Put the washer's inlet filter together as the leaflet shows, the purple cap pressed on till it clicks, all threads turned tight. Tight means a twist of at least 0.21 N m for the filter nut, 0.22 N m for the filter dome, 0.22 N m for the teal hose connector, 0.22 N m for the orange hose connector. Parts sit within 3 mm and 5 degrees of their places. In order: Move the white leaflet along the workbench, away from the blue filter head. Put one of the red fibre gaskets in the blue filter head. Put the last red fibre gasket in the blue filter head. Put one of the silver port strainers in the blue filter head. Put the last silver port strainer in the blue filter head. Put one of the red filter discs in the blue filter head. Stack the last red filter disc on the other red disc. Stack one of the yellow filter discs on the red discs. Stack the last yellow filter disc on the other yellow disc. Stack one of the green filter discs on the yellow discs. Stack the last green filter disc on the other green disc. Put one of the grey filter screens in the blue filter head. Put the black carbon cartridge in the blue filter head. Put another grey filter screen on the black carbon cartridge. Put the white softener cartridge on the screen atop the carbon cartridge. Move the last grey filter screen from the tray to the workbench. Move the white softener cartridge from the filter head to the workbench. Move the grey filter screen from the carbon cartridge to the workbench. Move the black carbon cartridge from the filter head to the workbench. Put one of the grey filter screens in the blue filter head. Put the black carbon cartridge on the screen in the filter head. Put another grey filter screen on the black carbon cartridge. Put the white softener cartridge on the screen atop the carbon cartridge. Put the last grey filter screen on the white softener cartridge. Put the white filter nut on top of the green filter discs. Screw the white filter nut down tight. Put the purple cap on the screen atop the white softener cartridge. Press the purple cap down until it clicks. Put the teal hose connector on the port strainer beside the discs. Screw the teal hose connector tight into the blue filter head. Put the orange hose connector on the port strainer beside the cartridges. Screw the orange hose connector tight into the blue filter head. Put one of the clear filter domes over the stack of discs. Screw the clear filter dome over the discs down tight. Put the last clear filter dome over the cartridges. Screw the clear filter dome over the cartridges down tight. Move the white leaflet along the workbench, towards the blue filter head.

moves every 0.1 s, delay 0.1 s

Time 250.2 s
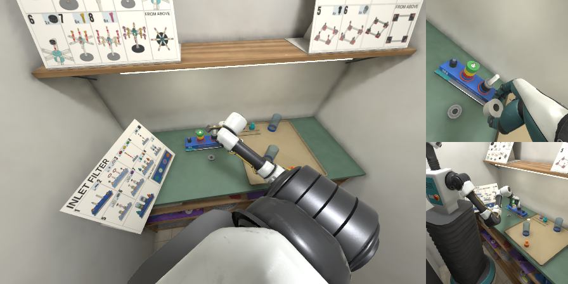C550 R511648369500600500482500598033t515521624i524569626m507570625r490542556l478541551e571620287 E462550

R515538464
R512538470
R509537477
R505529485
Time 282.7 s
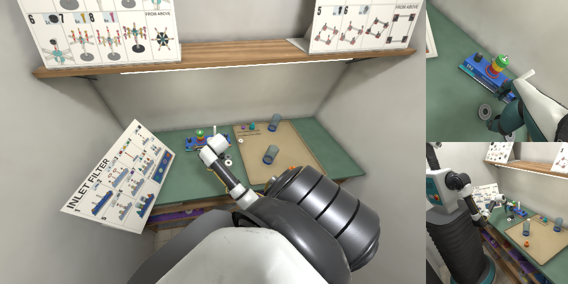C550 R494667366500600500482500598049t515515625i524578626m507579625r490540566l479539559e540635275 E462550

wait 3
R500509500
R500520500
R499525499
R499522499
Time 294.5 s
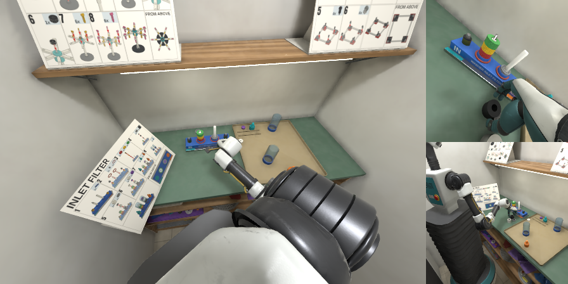C550 R509674367500600500482500598050t515514625i524579625m507579625r490540566l479539559e557631276 E462550

R499503500
hold
hold
hold
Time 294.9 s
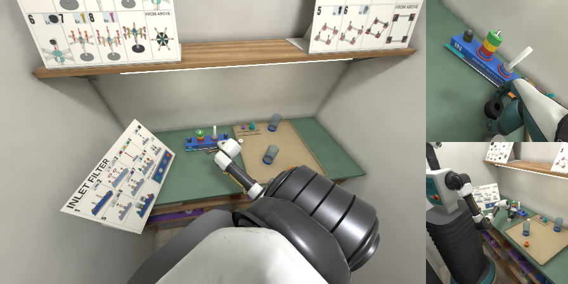C550 R508676368500600500482500598050t515514625i524579625m507579625r490540566l479539559e556631276 E462550

Rt500505500i500495500m500495500
hold
Rt500505500i500495500m500495500
Rt500505500i500495500m500495500
Rt500505500i500495500m500495500
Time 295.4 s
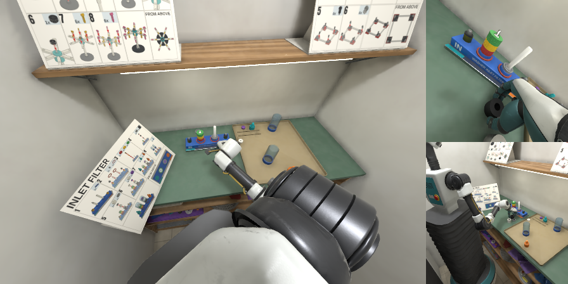C550 R508676367500600500482500598038t515520625i524573625m507573625r490540566l479539559e556631276 E462550

Rt500505500i500495500m500495500
Rt500501500i500495500m500499500
Rt500504499i500499500m500498499
Rt500509498i499498499m500497499r500500498l500500499
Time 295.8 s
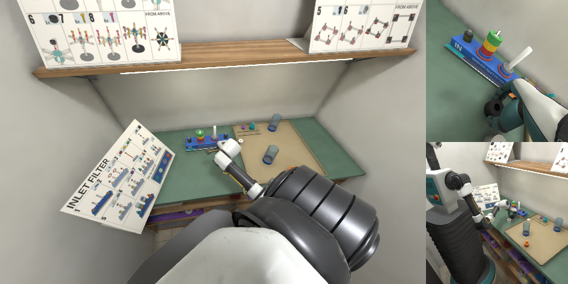C550 R508676367500600500482500598034t515521625i524570626m507571626r490540566l479539559e556631276 E462550

Rt501514497i499496499m500495498r500500497l500500497
R499493499i499494498m500494498r500500497l501500497
R499484499m500493498r500500497
R499471502500501500500r500500497l501501498
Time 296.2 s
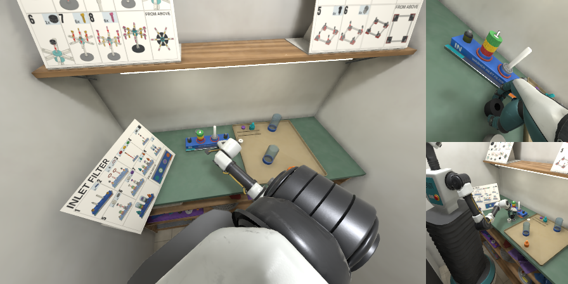C550 R508675367500600500482500598032t515523624i524570625m507571625r490540563l479539557e557631276 E462550

R498460506500504499500r500500497l500500498
R495452512500506499500r500500497l500500498
R492446519500508500500r500501497l500500498
R490445526500508500500
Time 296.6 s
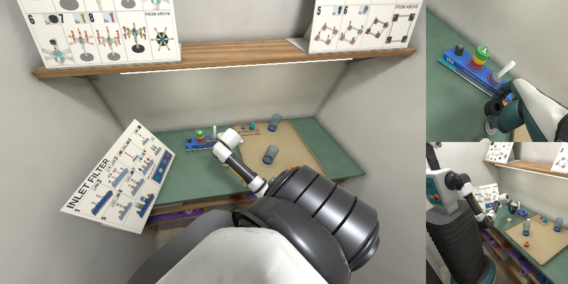C550 R507659371500600500487500599032t515523624i524570625m507571625r490540559l479540554e557629281 E462550

R489448531500509500500r500501498l500501498
R487452536499510500500
R485455540500511500500
R486469539500512499500r499501499l500501499
